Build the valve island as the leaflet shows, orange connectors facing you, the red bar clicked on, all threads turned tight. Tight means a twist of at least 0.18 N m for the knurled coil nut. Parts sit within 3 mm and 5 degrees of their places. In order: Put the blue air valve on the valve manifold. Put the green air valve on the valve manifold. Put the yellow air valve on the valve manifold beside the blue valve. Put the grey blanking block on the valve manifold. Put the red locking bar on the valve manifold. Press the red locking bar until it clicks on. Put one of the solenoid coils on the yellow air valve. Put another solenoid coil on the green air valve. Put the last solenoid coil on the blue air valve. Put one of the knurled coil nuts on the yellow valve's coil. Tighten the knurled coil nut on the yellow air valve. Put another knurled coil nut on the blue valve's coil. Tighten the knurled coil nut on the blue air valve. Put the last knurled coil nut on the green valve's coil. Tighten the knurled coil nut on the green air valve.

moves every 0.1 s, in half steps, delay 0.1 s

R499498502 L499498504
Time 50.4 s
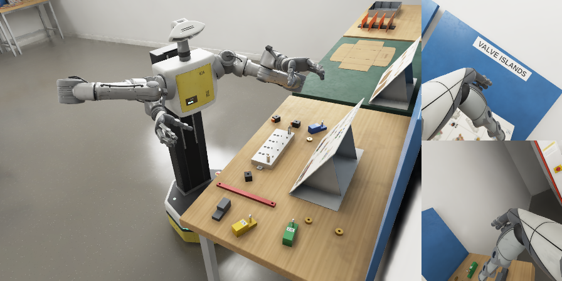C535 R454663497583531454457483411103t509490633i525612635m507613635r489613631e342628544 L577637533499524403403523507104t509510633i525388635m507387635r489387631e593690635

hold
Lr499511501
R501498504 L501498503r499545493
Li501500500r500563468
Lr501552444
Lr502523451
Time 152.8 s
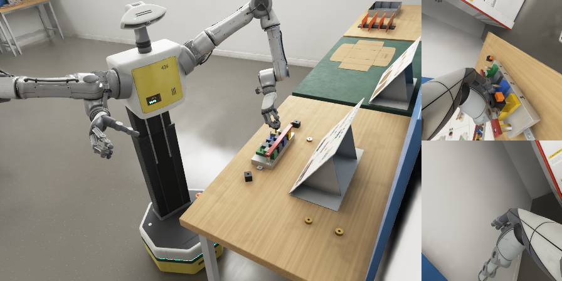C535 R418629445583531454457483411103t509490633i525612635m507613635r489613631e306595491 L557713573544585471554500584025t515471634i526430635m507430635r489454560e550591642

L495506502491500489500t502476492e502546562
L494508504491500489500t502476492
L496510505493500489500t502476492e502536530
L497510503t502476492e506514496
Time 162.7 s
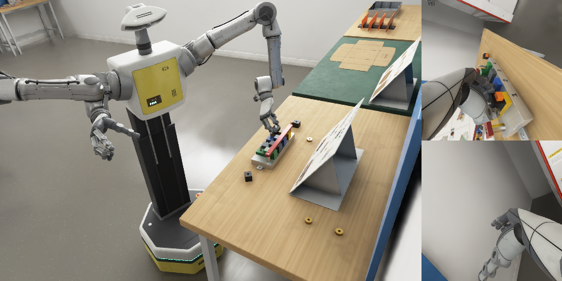C535 R418631445583531454457483411103t509490633i525612635m507613635r489613631e306596491 L557720573552579466554500584026t515471634i525429635m507429635r489454560e553597632

Li500499500m500499500
Lt500501500i500499500m500499500
Lt500503500i500497500m500496500
L497498501i500497500
R497498503 Lm500498500r500501502
Lt500500501r500501505
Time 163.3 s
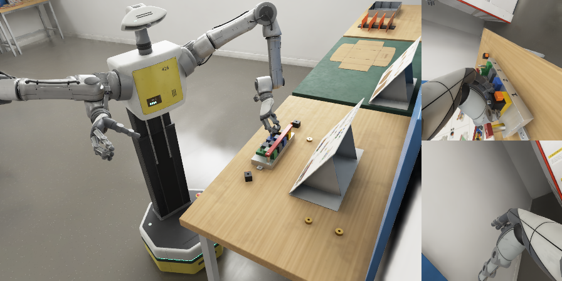C535 R418631445583531454457483411103t509490633i525612635m507613635r489613631e306596491 L557720573552579466554500584033t514474634i525425636m507424635r489454560e553597632

Lt500499500r500501505
Lt500499500r500501504
Lr500501504
Lr500501504
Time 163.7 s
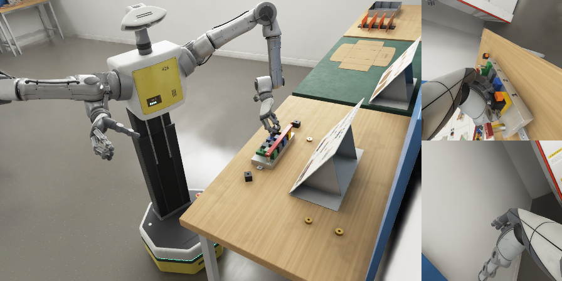C535 R418631445583531454457483411103t509490633i525612635m507613635r489613631e306596491 L557720573552579466554500584034t515474634i525424636m507424635r489455566e553597632

hold
L497494501
L497478503e491490539
L494456504t500502500i500498500m499498500r500500501e481478567
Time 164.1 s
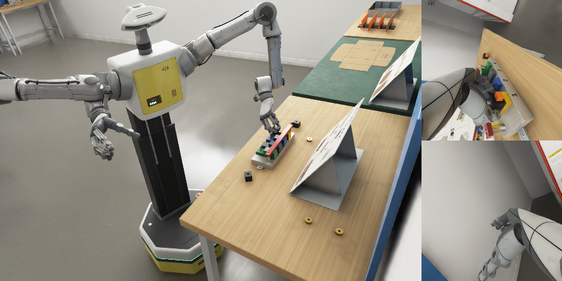C535 R418631445583531454457483411103t509490633i525612635m507613635r489613631e306596491 L557720573552578466554500584034t515474634i525424636m507424635r489456569e553597632

R497498503 L489430501t499506500i500494500m499494500e468452555
L484416486r500500501
L474418459500502500500r500500501e467440503
L466428433e477460500
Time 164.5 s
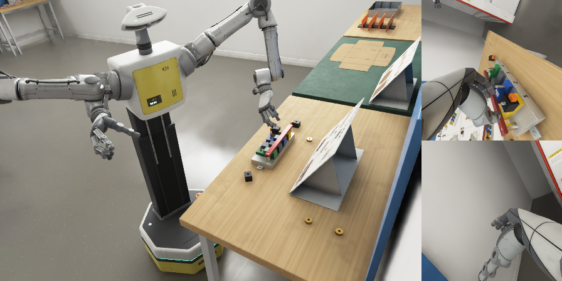C535 R418631445583531454457482411103t509490633i525612635m507613635r489613631e306597491 L555707573552578466554501584043t514479634i525419636m506419635r489456570e547588642

L462440419e492486499
L460450414500502500500e500492477
L458456412e503490454
L457462409498504499500e504490438
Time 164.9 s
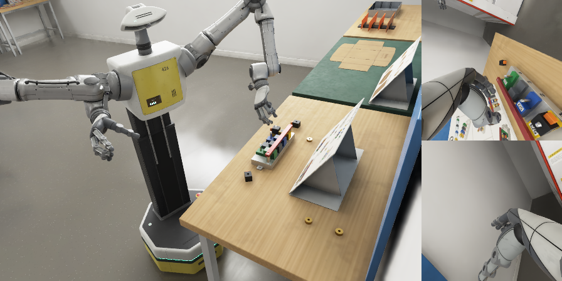C535 R418631445583531454457483411103t509490633i525612635m507613635r489613631e306596491 L548695557552579466555500584045t514480634i525418636m506418635r489456571e544582640

L459464405e504492432
L473470419498504499500e507504454
L509482467496506499500
L542494519496506499500
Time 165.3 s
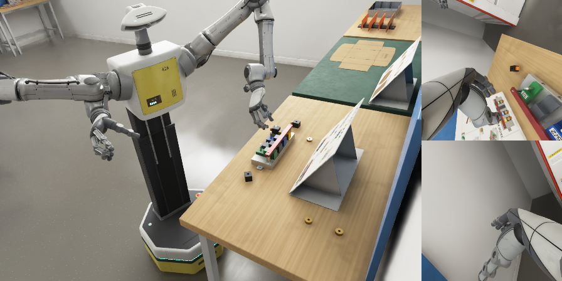C535 R418631444583531454457483411103t509490633i525612635m507613635r489613631e306596491 L541688538551579466556499583045t514480634i525418636m506418635r489456571e544579627

L555504555496504501500
L551512568497504501500
L539512558
L525508538
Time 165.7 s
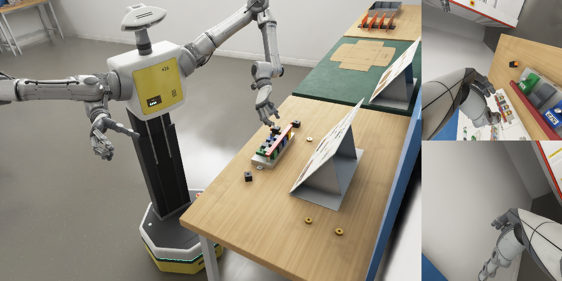C535 R418631445583531454457483411103t509490633i525612635m507613635r489613631e305597491 L550688545550578462560501580045t514480634i525418636m506418635r489456571e549595650

L512502521
L504500512
L506500515500500500500
L510500520
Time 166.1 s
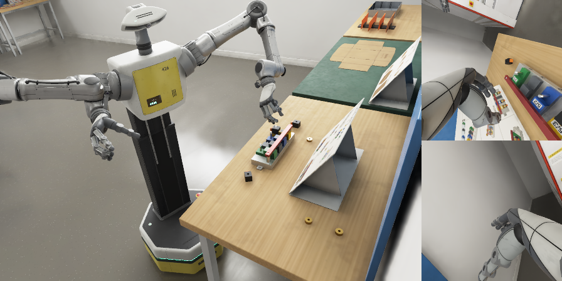C535 R418631445583531454457483411103t509490633i525612635m507613635r489613631e306597491 L554690551550578463560500580045t514480634i525418636m506418635r489456571e547604662

L513502524501500498500
L512504521500500500500e495514526
L507506515e498516525
L508504513497500501500e495518521
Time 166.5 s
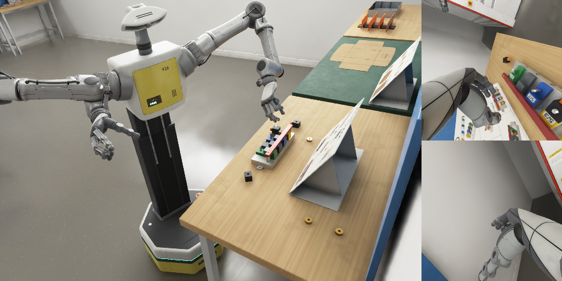C535 R418631445583531454457483411103t509490633i525612635m507613635r489613631e306597491 L557690555550578463559499580045t514480634i525418636m506418635r489456571e546606666

L512504521
L527512550
L546518575499502497500
L555524591e456568580
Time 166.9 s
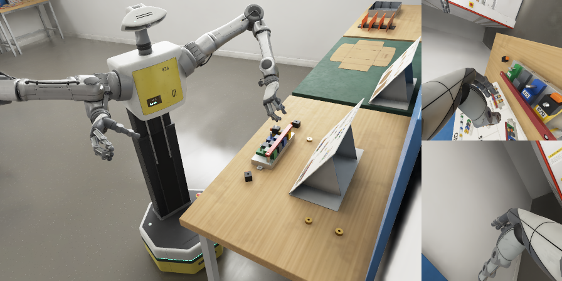C535 R418631444583531454457483411103t509490633i525612635m507613635r489613631e306597491 L560692560550578463560501580045t514480634i525418636m506418635r489456571e543611673

L555528593e454568573
L554532590e457560557
L553536586e460556550
Re503500499 L551540585503502499500e464558538
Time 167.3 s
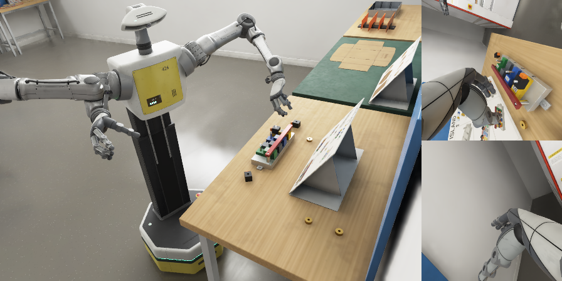C535 R418631445583531454457483411103t509490633i525612635m507613635r489613631e306596491 L572698578550578461561501580045t514480634i525418636m506418635r489456571e533625689

L550544583e469554529
L544552576
L537556564500500500500
L525552545
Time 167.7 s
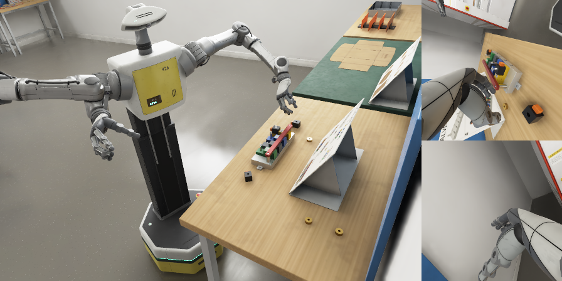C535 R418631445583531454457483411103t509490633i525612635m507613635r489613631e306596491 L582708595549578461562500579045t514480634i525418636m506418635r489456571e526638696

L514540526
L504522512
hold
L497496501
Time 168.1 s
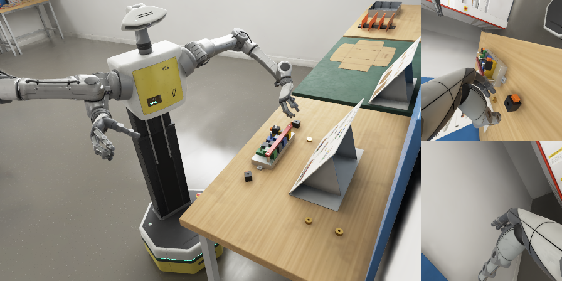C535 R418631445583531454457483411103t509490633i525612635m507613635r489613631e306596491 L586717602549578461562501579045t514480634i525418636m506418635r489456571e524645697

hold
hold
hold
L501514498
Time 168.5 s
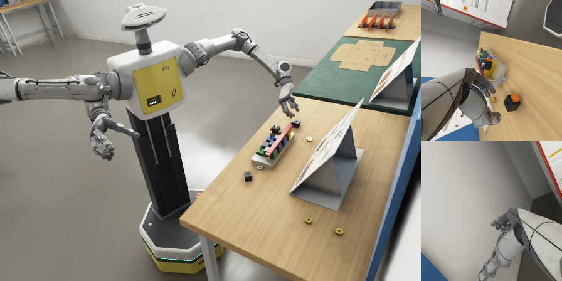C535 R418631445583531454457483411103t509490633i525612635m507613635r489613631e306596491 L586717602549578461562500579045t514480634i525418636m506418635r489456571e524645697

L504534495
L507550492
L509556492501500498500
L506548494
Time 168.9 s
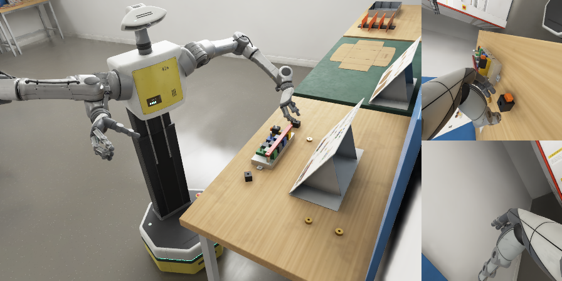C535 R418631445583531454457483411103t509490633i525612635m507613635r489613631e306596491 L587725601549578461562500579045t514480634i525418636m506418635r489456571e526650695

L504536495
L501518498
hold
hold
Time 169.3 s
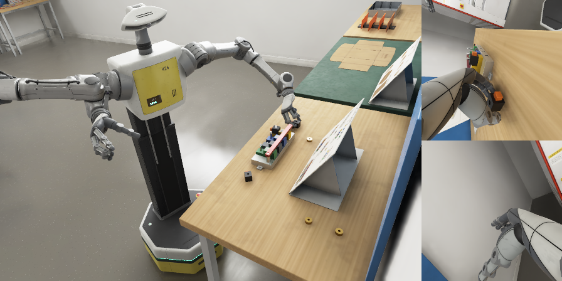C535 R418631445583531454457483411103t509490633i525612635m507613635r489613631e306596491 L589732600550577461562500579045t514480634i525418636m506418635r489456571e527656692

Lt500497500i500502500m500502500
Lt501494500i500506500m500505500
Lt501491500i500509500m500509500
Lm500510500
Li500506500m500505500
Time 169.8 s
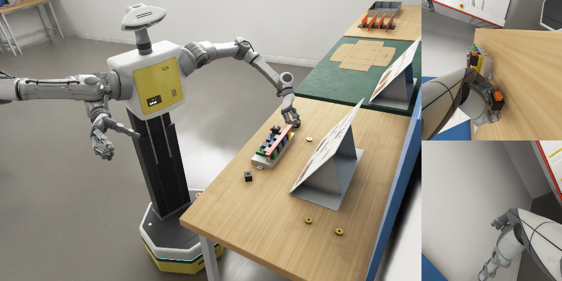C535 R418631445583531454457483411103t509490633i525612635m507613635r489613631e306596491 L589732600550578461562500579034t514474634i525424636m506423636r489456571e527656692

Lt500499500i500505500
Lt501484496i499508498m500507497r500500499
Lt504467487i498515494m500515493r500500497
Lt505460483i498519493m499518492
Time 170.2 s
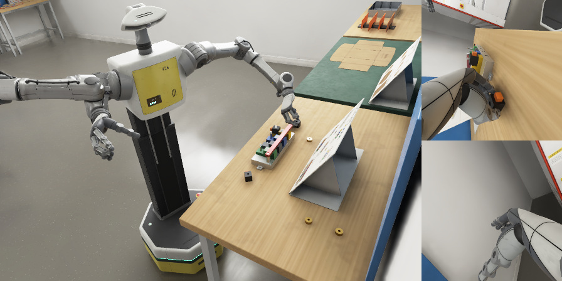C535 R418631445583531454457483411103t509490633i525612635m507613635r489613631e306596491 L589732600550578461562500579026t515471634i525429636m507429635r489456570e527656692

Lt504464485i498518494m499517493r500500497
Lt504465485m499518492r500500497
Lt503467487m500517493r500500497
Lt503471489i498516495m500516494r500499497
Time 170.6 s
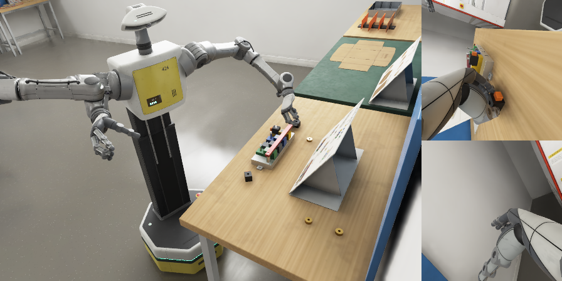C535 R418631445583531454457483411103t509490633i525612635m507613635r489613631e306596491 L589732600550578461562500579024t515469634i526429635m506429635r489456567e527656692

L497494501t502475491i498514496m499514495r500499497
L497480501t502478493i498513497m499512496r500499497
L496462501t501480494i498511497m499511496r500499497
L484438505t501481494i499511497
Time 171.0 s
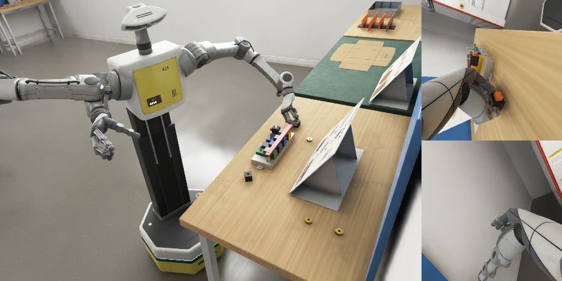C535 R418631445583531454457483411103t509490633i525612635m507613635r489613631e306596491 L589730600550578461562500579024t515469634i525429636m507429635r489455563e527655693

L467424510t501483495i499510497m500510496r500499498
L438426515500498500500t501483495r500499499
L416440516t501481494
L401454510t502479494i499510497m499510496
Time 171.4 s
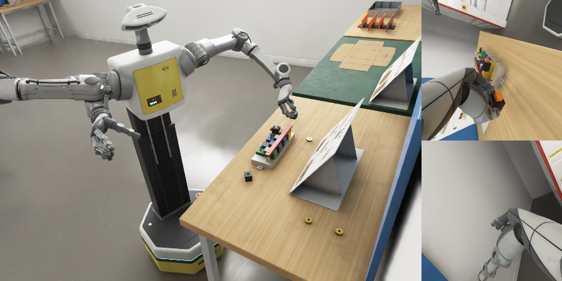C535 R418631445583531454457483411103t509490633i525612635m507613635r489613631e306596491 L582717601550578462561499579025t515470634i526429636m507429635r489454560e523643698

L396462500t502477493i499511497m499511496e442478539
L397468486499498502500t502476492i498512496m499512495e449498531
L401472474t502476492e461506522
L405476457500498500500t502477493m499512496e487496508
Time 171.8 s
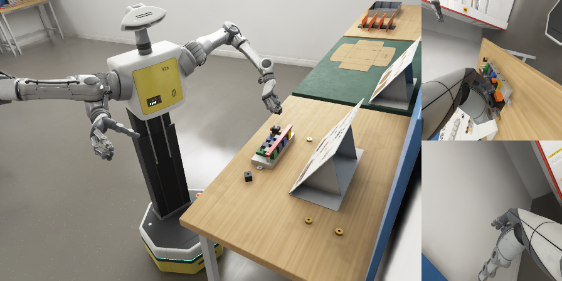C535 R418631445583531454457483411103t509490633i525612635m507613635r489613631e306597491 L562709602551578463560499580025t515470634i526429635m507429635r489453560e512637706

L409482443500498500500t502475492e518486489
L421486428t502474491i499513496m499512495e560460466
L436488423499498502500t502475491i499512496e599424428
L451490428t502476492e606412412
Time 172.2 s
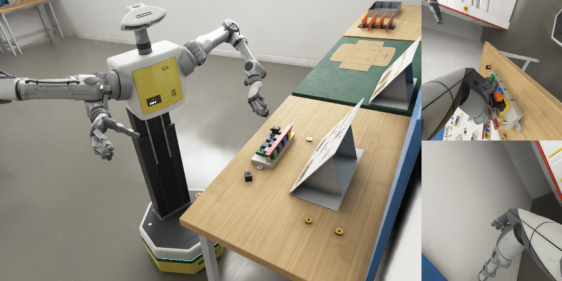C535 R418631445583531454457483411103t509490633i525612635m507613635r489613631e306596491 L544705591552577464558499581024t515470634i525429635m507429635r489453560e516632704

L463494441t502476492e571474436
L473496449t502475492e537546473
L478494452t502475492m500512496
L479496444499500502500t502475492
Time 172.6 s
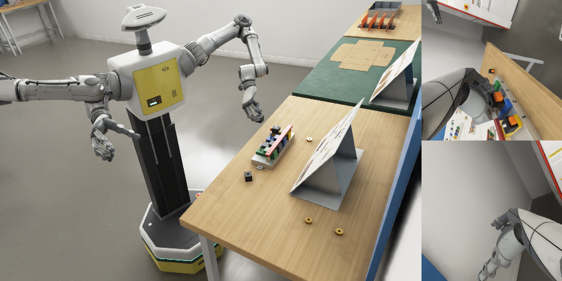C535 R418631444583531454457483411103t509490633i525612635m507613635r489613631e306597491 L537704577552577464557499582024t515470634i526430635m507429635r489453560e531627692

L480498430499498502500t502476492
L484498416t502477493i498511497e543624437
L486498404t502477493m499511496e541640417
L488500399500500500500t502477493e544630397
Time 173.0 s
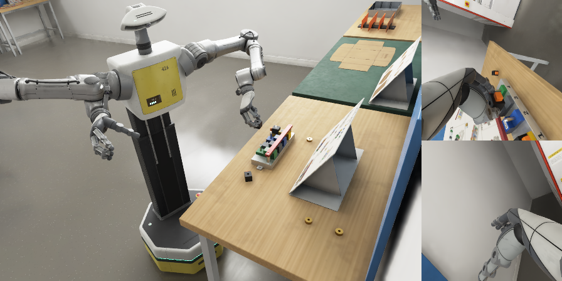C535 R418631445583531454457483411103t509490633i525612635m507613635r489613631e306596491 L533704563553578465556499583025t515470634i526429635m507429635r489453560e539648683

L493500398t502478493e541606387
L498506415t502478493e526580401
L499518447497500501500t502478493e508554441
L500522477t502478493e496532475
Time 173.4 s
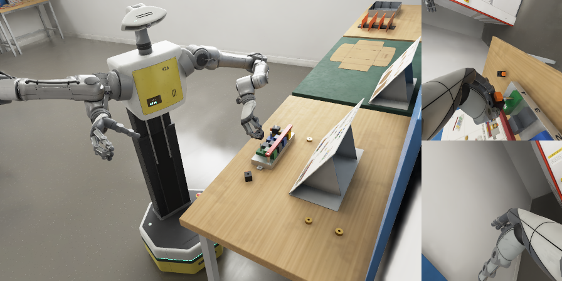C535 R418631445583531454457483411103t509490633i525612635m507613635r489613631e306596491 L532706543553578466556499583025t515470634i526429635m507429635r489453560e547671661

Lt502477493e496514494
Lt502477493
Lt502477493
L499500502t502478493
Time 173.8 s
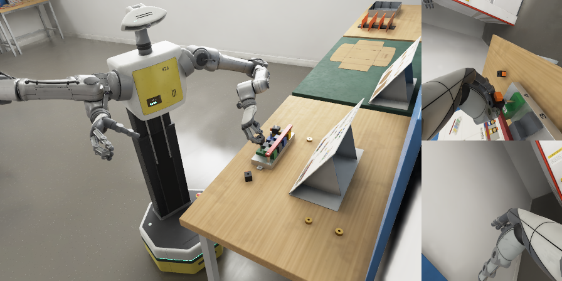C535 R418631445583531454457483411103t509490633i525612635m507613635r489613631e306597491 L532709540552578465556500583025t515470634i526429635m507429635r489453560e546675658

Lt502478493
Lt502478493
Lt502477493
Lt502477493
Lt502477493
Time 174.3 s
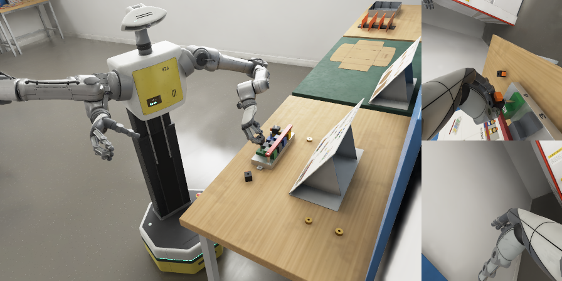C535 R418631445583531454457483411103t509490633i525612635m507613635r489613631e306597491 L532709540552578465556500583025t515470634i526429635m507429635r489453560e546675658

L499496504t502477493
Lt502477493
L499498502t502478493m499511495
Lt502478493
Lt502477493
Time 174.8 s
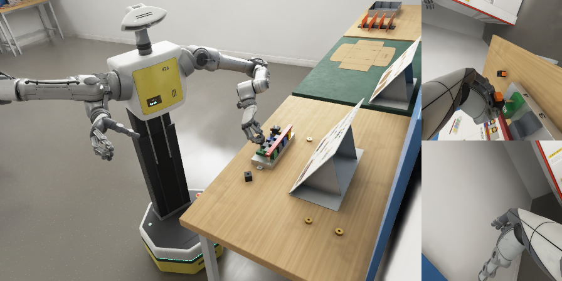C535 R418631445583531454457483411103t509490633i525612635m507613635r489613631e306597491 L532709540552578465556500583025t515470634i525429635m507429635r489453560e546675659

L499502502499498497500t503476492m500512495
L502506501t503475492i499512497
L500508500497498497500t503475491
L500508500t503475491i498512496
